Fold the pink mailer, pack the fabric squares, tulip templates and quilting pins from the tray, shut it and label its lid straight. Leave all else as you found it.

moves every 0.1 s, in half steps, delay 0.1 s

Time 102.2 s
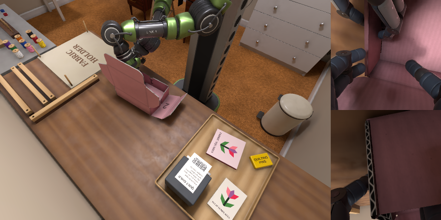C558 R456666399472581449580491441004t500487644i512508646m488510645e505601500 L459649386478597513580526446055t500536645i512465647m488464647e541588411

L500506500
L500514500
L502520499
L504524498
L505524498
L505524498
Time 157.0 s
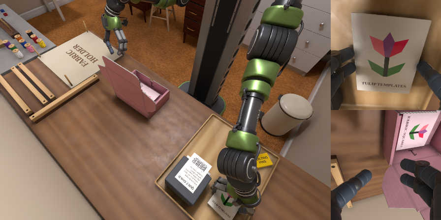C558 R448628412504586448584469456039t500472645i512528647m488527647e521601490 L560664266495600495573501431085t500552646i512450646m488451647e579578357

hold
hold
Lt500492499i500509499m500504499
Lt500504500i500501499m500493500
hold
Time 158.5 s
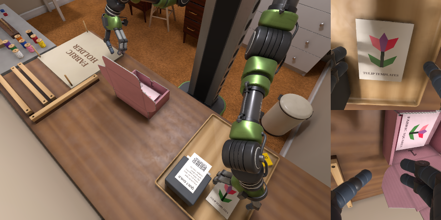C558 R448628412504585448584469456039t500472645i512528647m488527647e521601490 L562658270497600497573500432107t500563646i512439647m488438647e581583363

L512508526
L511510524503498497500
L510516522503498497500
L507526516
L503536512
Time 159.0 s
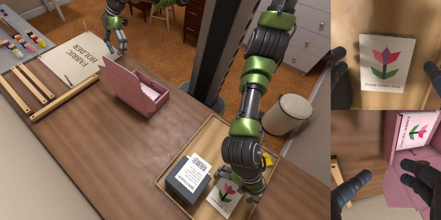C558 R448628412504585448584469456039t500472645i512528647m488527647e521601490 L564660275499600499574500432107t500563646i512439646m488438647e582585366

L501544506
L499544503
L501532502
hold
Lt500499500i500503500m500502500
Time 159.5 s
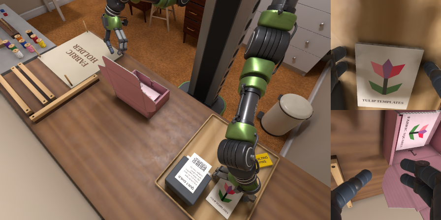C558 R448628412504585448584469456039t500472645i512528647m488527647e521601490 L564668275500600500574500432108t500563646i512438646m488437646e581584364

Lt500491500i500511500m500511500
Lt500488500i500513500m500513500
Lt500487500i500514501m500514501
Lt500489500i500508501m500507501
Lt500494501i500508501m500507501
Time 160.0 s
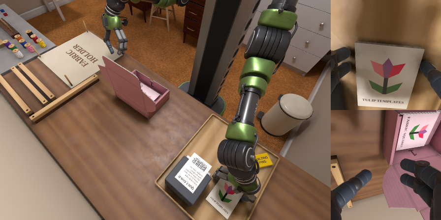C558 R448628412504585448584469456039t500472645i512528647m488527647e521601490 L564668275499600500574500432094t500556645i512445646m488444646e581583363

Lt500494501
hold
Lt500499500i500502500m500506500
hold
Li500502501m500506501
Lt500497501i500503501m500503501
Lt500492500i500507501m500507501
L504510505t500487500i500511501m500511501
Lt500485500i500513501m500513501
Li500514500m500514500
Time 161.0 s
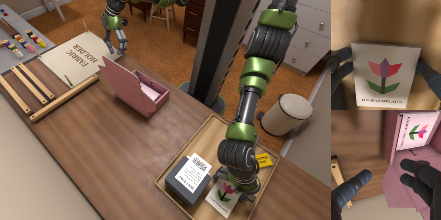C558 R448628412504585448584469456039t500472645i512528647m488527647e521601490 L564667275499600500574501432086t500551645i512447646m488447646e581583363

Lt500487500
L504504505i500514500
L504496505
L504484505
L503468503
L502448504
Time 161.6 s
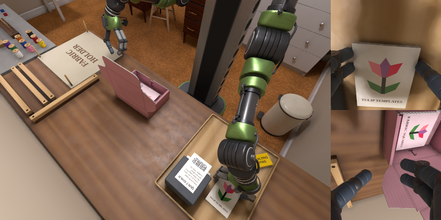C558 R448628412504585448584469456039t500472645i512528647m488527647e521601490 L564667276500600500574500433084t500550645i512449646m488449646e581584364

L502432504
L500438504
L501458502
hold
L501494502
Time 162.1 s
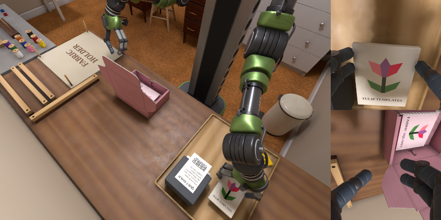C558 R448628412504585448584469456039t500472645i512528647m488527647e521601490 L565657276500600500574500433084t500550645i512449646m488449646e583586367

hold
hold
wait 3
L503496501
hold
hold
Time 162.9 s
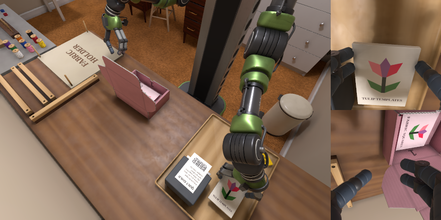C558 R448628412504585448584469456039t500472645i512528647m488527647e521601490 L565656276500600500574500433084t500550645i512449646m488449646e583586367

L502498504
hold
hold
L500456504
L496418511
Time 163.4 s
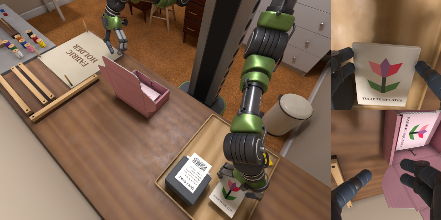C558 R448628412504585448584469456039t500472645i512528647m488527647e521601490 L565656276500600500574500433084t500550645i512449646m488449646e583587368

L487406534
L476422564500498500500
L462454596
L454476617500496500500
L449490629500496500500
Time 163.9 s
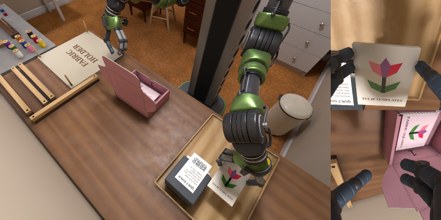C558 R448628412504585448584469456039t500472645i512528647m488527647e521601490 L561642286500600499574500433084t500550645i512449646m488450646e584591375

L447496634502494499500
L447498636
L447500636502496499500
L447500636500496500500
L447500636501496502500
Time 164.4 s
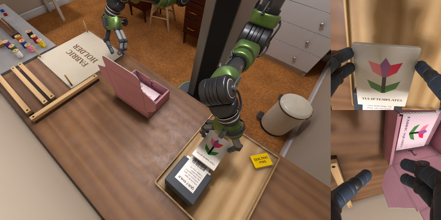C558 R448628412504585448584469456039t500472645i512528647m488527647e521601490 L550642312500600500576499435084t500550645i512449646m488450646e586597392

L447500636501496502500
L447500634503496501500
L443500631501496502500
L437500627499496503500
L429500620496498511500
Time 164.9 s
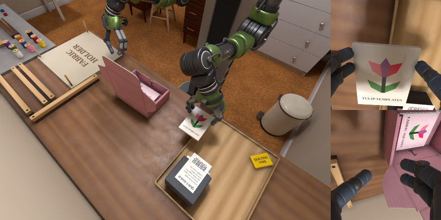C558 R448628412504585448584469456039t500472645i512528647m488527647e521601490 L539642338500600499578500438084t500550645i512449646m488450646e589600404

L420502613493500519500
L412502606492500526500
L402504599493502527500
L394502592496502526500
L388504588498502525500
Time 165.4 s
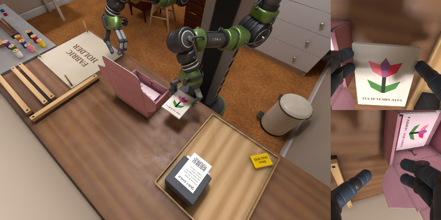C558 R448628412504585448584469456039t500472645i512528647m488527647e521601490 L522642359487599494578506438084t500550645i512449646m488450646e592601410

L385504585501502522500
L383504586502502519500
L385504585505502515500
L387504584506502513500
L392508577
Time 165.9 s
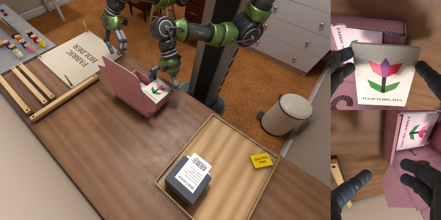C558 R448628412504585448584469456039t500472645i512528647m488527647e521601490 L499643376475597494576516437084t500550645i512449646m488450646e584600411

L403516566506500499500
L427538542507500486500
L453560517509498472500
L473582499508496459500
L486588493506496455500
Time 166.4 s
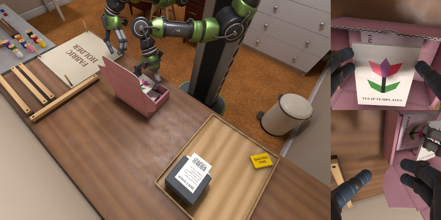C558 R448628412504585448584469456039t500472645i512528647m488527647e521601490 L482650386482598498577513438084t500550645i512449646m488450646e567595410

L496580495502498466500
L501562497t500489500i500509500m500509500
L504540500t500496500i500503500m500503500
L504518500499500498500t500501500i500499500m500499500
Lt500502500i500498500m500498500
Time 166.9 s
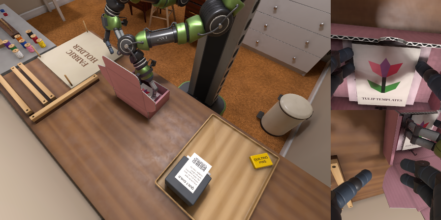C558 R448628412504585448584469456039t500472645i512528647m488527647e521601490 L481664385500600500579500439085t500551645i512448646m488449646e550586408

L504500500t500503500i500497500m500497500
Lt500504500i500496500m500496500
Lt500512500i500490500m500489500
Lt500513500i500489500m500489500
Lt500509500m500492500
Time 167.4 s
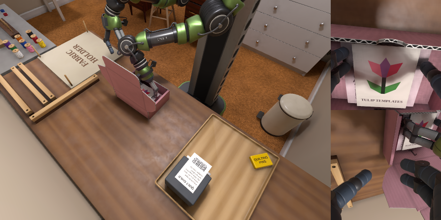C558 R448628412504585448584469456039t500472645i512528647m488527647e521601490 L481665385500600500579500439103t500560645i512440646m488440646e550586408

Li500497500
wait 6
L504500498
hold
hold
hold
L504454500500508509500
